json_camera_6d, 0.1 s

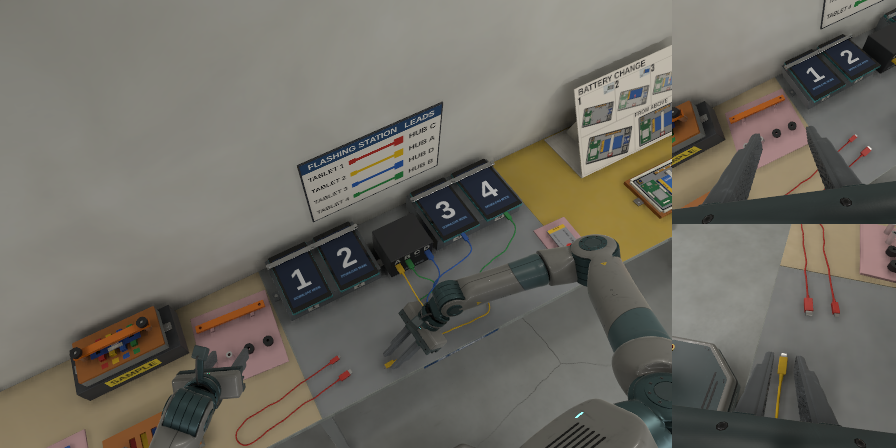R 152 361 1347, -47 70 53, -47 -71 52, 28. L -238 295 1116, 6 -12 99, 99 -10 -7, 60. Base. Camera 2179, -11 -53 -84
{"right": {"position": [0.152, 0.361, 1.347], "rotation": [-0.743, 0.006, -0.670, -0.473, -0.713, 0.518], "gripper": 0.028}, "left": {"position": [-0.238, 0.295, 1.116], "rotation": [-0.110, -0.988, -0.110, 0.992, -0.103, -0.072], "gripper": 0.060}, "base": [0.000, 0.000, 0.000]}

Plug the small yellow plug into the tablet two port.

{"right": {"position": [0.147, 0.375, 1.363], "rotation": [-0.742, 0.005, -0.670, -0.471, -0.716, 0.515], "gripper": 0.028}, "left": {"position": [-0.238, 0.295, 1.115], "rotation": [-0.109, -0.988, -0.110, 0.992, -0.102, -0.072], "gripper": 0.060}, "base": [0.000, 0.000, 0.000]}
